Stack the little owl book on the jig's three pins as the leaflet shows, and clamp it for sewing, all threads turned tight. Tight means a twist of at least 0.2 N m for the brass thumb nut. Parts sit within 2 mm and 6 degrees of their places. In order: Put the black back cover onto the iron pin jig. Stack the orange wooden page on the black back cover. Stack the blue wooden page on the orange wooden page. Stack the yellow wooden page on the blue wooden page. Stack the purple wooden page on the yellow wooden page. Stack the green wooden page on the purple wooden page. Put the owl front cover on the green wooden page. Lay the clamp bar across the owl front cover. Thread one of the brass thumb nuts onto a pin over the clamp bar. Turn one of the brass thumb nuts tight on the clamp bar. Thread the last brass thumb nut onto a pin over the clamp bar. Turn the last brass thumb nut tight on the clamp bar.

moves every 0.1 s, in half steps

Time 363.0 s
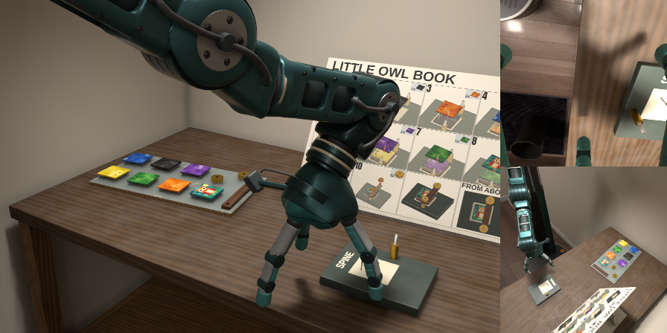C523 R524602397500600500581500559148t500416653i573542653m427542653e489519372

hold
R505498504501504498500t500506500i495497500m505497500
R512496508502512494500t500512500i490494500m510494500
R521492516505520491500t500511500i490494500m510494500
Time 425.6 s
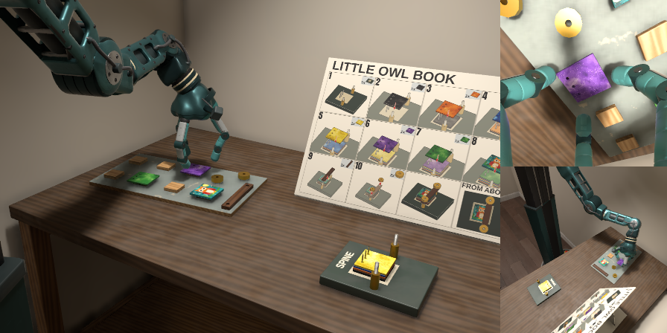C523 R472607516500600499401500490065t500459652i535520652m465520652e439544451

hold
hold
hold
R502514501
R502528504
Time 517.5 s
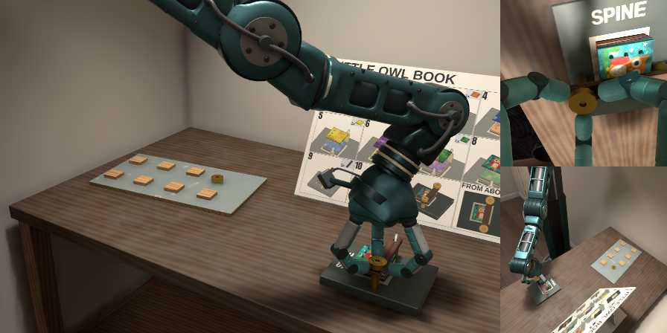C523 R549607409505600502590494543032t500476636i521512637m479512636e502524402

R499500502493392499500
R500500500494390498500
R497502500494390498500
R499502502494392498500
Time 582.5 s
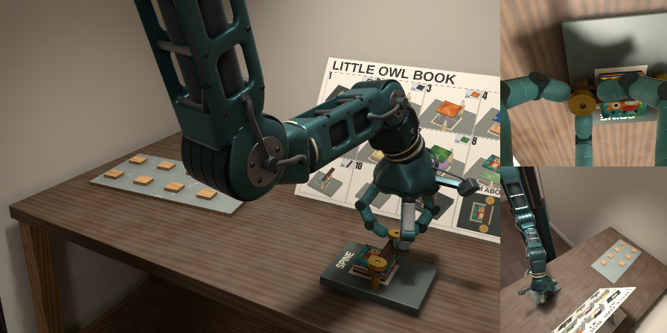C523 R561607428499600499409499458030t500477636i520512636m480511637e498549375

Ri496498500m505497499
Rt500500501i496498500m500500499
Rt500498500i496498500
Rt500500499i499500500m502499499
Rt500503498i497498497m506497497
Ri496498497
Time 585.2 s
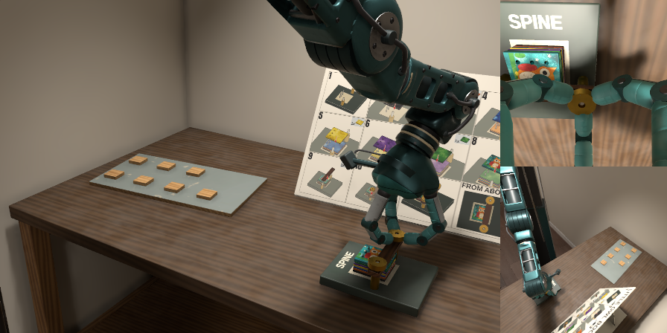C523 R561607429500600498591501541021t500480636i515509635m484509636e531522399

R498500496502612501500
R498500496503612500500
R498498496501612498500
R497498497501612498500t500505497i495496497m507497496
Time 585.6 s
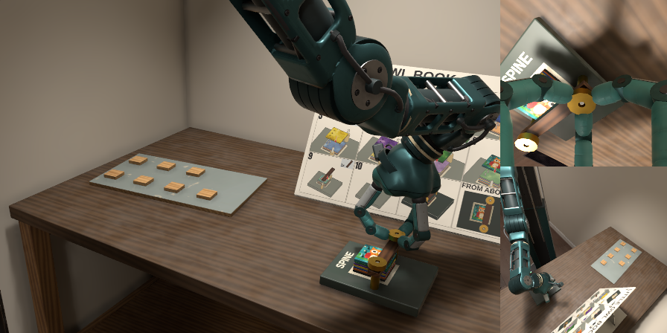C523 R561607428499600498593500464020t500480636i515509635m485509636e525533388

R497500497501612498500
R498500499501612498500
R497498500503612497500
R497498500503612497500
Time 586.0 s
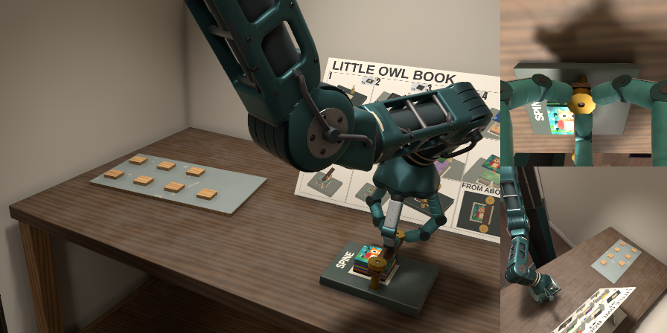C523 R561607428498600497540498408020t500480636i515509635m485509636e513543379

R497498500503614497500
R499500502500614497500i495496498
R499500502500612497500i496496498
R500498503501584496500t500506497i496496498
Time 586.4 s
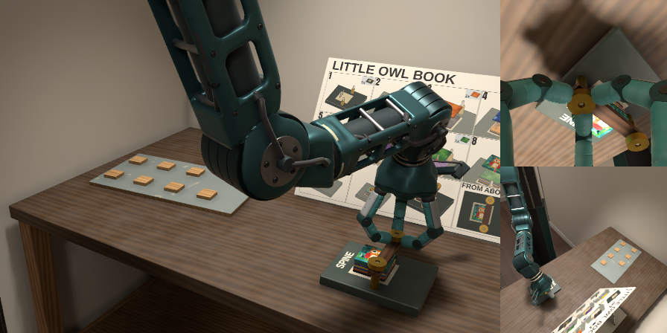C523 R561607428498600498462497408020t500480636i515509636m485509636e502548374

R502498501503542497500i496496497
R502498501i496496497
Ri496496497
Ri496496497
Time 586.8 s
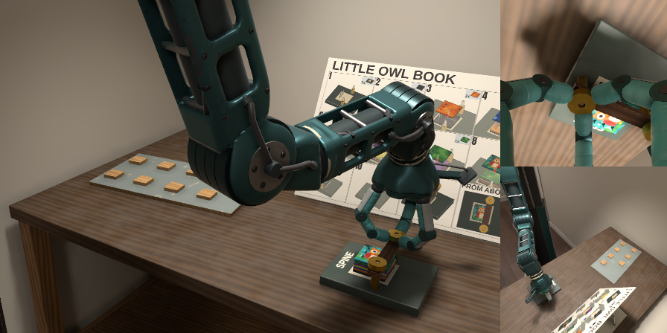C523 R561607428499600499445499416020t500480636i515509636m484509636e500549373

R502498501500498500500t500503499i498498499m503498498
R502500501500494500500t500499500i499500500m501500500
R502500501500480500500i501500500m499500500
R500500500500462500500t500498500i501501500m499501500
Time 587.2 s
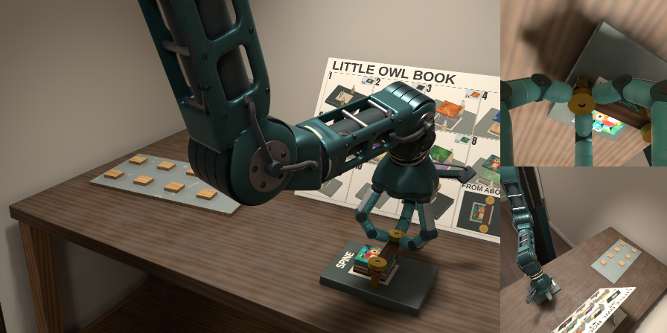C523 R561607428499600499451499413023t500479636i516509637m483510637e500549373

R500502500500436500500t500498499i502501499m498501499
R500502500500410503500t500497499i503502499m497502499
R500500500500396503500t500497500
R502498501503390503500
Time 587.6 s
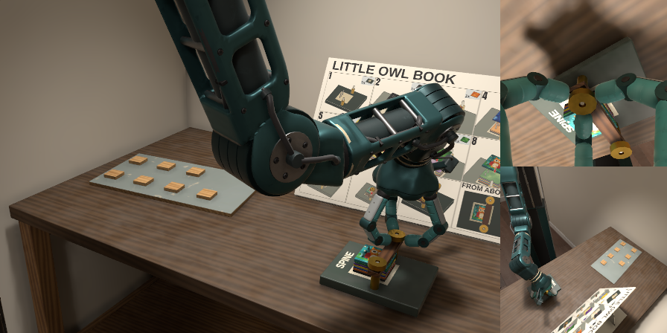C523 R561607428499600498506498400029t500475635i519511636m481511636e507546376

R502500501503390503500t500500501i502501501m498501501
R503500500502390501500
R501500498502390501500
R500498500500390503500
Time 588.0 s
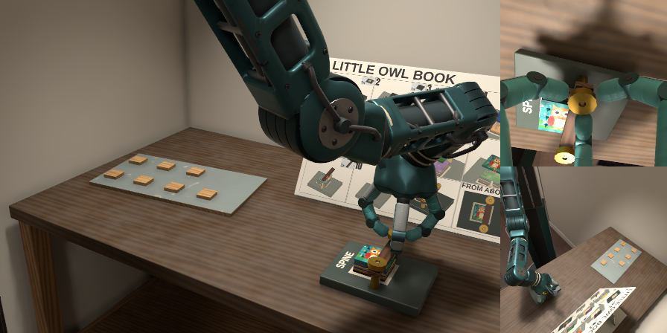C523 R561607428500600499575500434032t500475636i521512637m479512637e520539382

R500500500500392503500
R500500503500392503500
R499500502502392501500
R499498502502390501500
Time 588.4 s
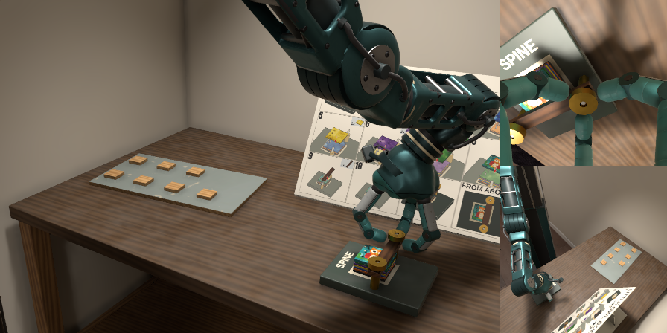C523 R561608428499600499600501506032t500475636i521512637m479512637e529528393

R500498500502390501500
R502498501500390500500
R503500497500392500500t500502499
R508500491500392500500
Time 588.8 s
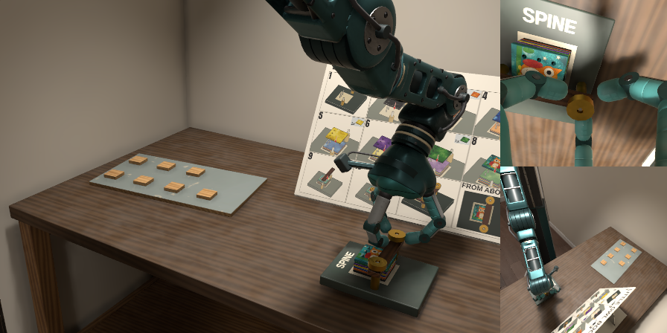C523 R559607430498600500566502575035t500474637i521512637m477513638e529521403

R513500488501390498500t500503499m503499499
R517500486500390497500t500503498m506497497
R505502494502390501500t500501500
R497502503503390500500t500499500m501500500
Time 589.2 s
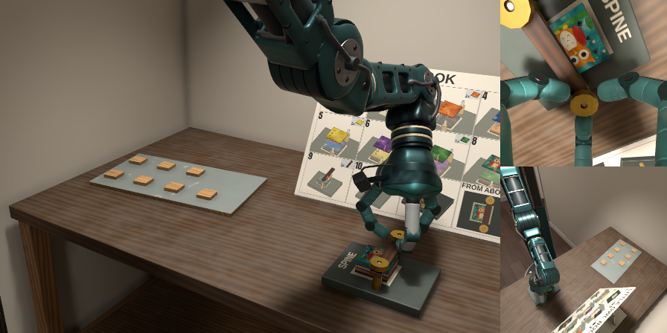C523 R561607428498600498504502600031t500476636i521512637m479512636e519531400

R493502505503388500500
R495500503501388498500
R498500499501390498500
R503500497503390500500
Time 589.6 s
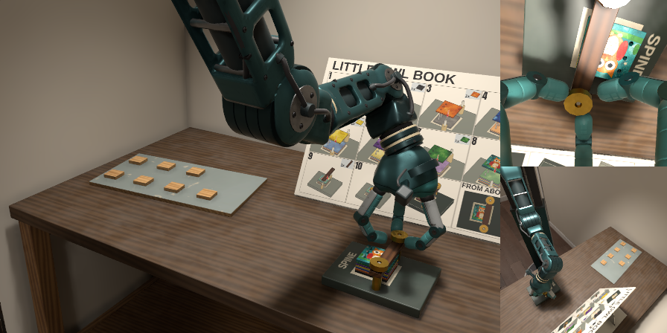C523 R561607429498600498432500573032t500475636i521512637m479512637e507541390

R501500498504390501500t500501500
R500500500503390500500
R497500500503392500500
R497500500502392501500
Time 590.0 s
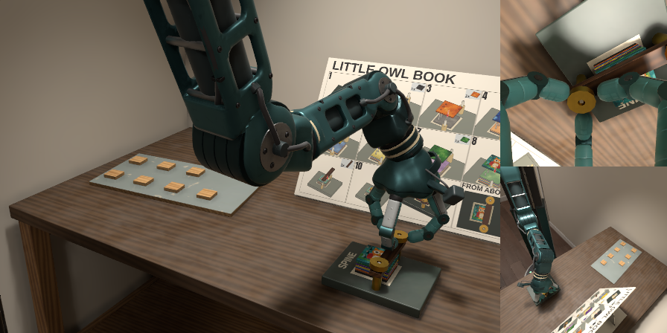C523 R561607429499600498400498494032t500476636i521512637m479512637e500547379

R501500498503418500500
R503500500503460500500
hold
hold
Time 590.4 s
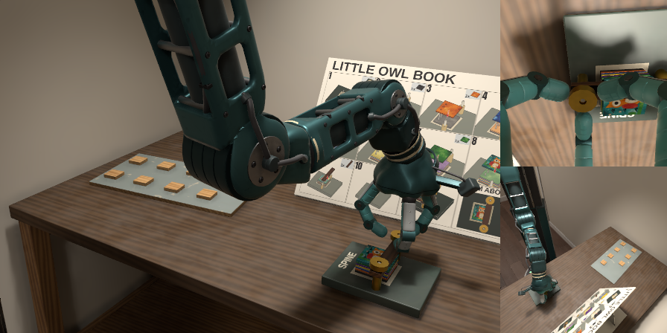C523 R561607428499600499409499458032t500476636i521512637m479512637e498549376

R500502500500500500500i499500500m501499500
R498500499t500505500i495497500m505497500
hold
Rt500499500i495497500m505497500
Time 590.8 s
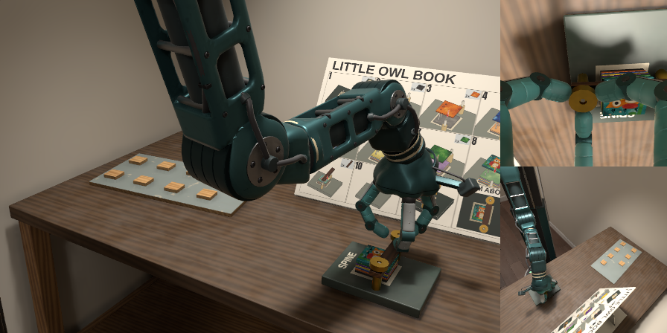C523 R561607429499600499409499458027t500478637i519511637m482511637e498549375

Ri500500499m505497499
Rt500499499m505497500
Rm505497500
Rt500506498i492495496m505497496
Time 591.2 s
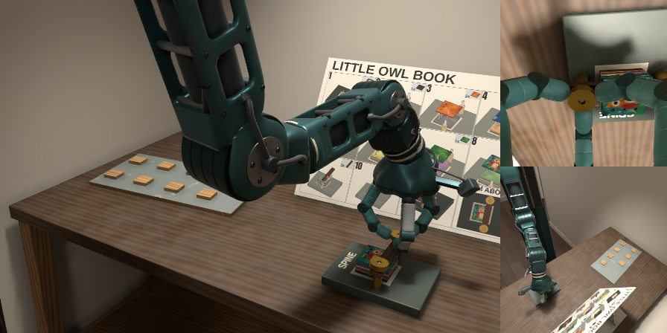C523 R561607428499600499409499458024t500476637i518511637m486508637e498549375

Rt500513493i483490488m513492488
Rt500519488i476486480m520488479
Rt500514491i482489486m516491486
Rt500513492i484490488m514492488
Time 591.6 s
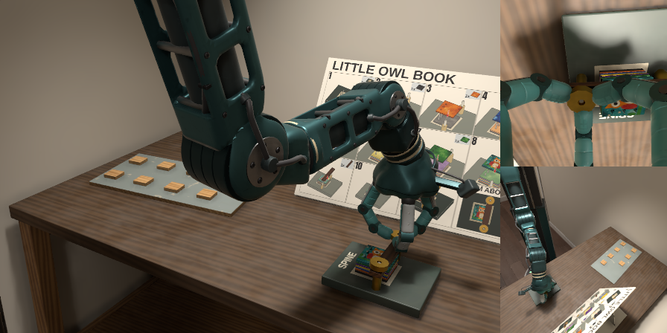C523 R561608428499600499409498458019t500478636i515509635m488507635e498549375

Rt500515491i482489487m516491486
R502498501500510500500t500514491i483490487m515491487
R502498501500526500500t500513492i484490489m514492489
R502498501500550500500t500514491i483490487m515491487
